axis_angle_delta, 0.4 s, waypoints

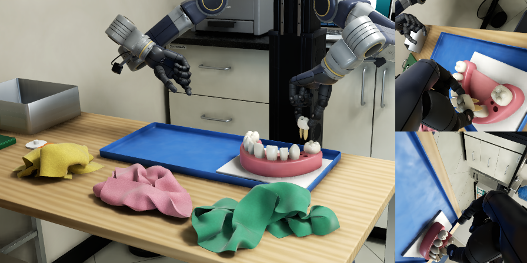R 438 -79 158, 38 78 -49, -91 23 -35, 23, tips 15 21 124, 15 73 126, 6 44 74, -10 40 66, -21 39 59. L 473 299 143, 23 -14 -96, 39 92 -4, 14, tips 15 -27 124, 15 -65 125, 6 -45 63, -10 -42 56, -22 -42 51. Base. Camera 1629 818 560, -77 -55 -33, -57 82 -4

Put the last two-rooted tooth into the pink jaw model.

right position: 0.0 0.0 -0.2; rotation: 0.19 -0.45 -0.87 0.4; gripper: 2.3; thumb: 0.0 0.0 0.0; index: 0.0 0.0 0.0; middle: 0.0 0.0 0.0; little: 0.0 0.0 0.0
left position: 0.0 0.1 -0.4; rotation: 0.58 0.33 0.75 2.1; gripper: 0.0; thumb: 0.1 -1.7 -0.5; index: 0.3 1.7 -0.5; middle: 0.0 0.0 0.0; ring: 0.0 0.0 0.0; little: 0.1 0.1 0.1
base: 0.0 0.0 0.0
